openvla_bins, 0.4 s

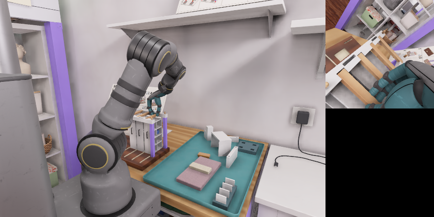R -35 22 872, 3 97 24, -80 -12 58, 11, tips 13 25 105, 20 48 105, 5 49 105. Base. Camera 438, -2 -97 -26

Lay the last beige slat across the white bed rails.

129 129 128 129 128 127 36 127 123 129 129 131 129 128 130 129 128 128 128
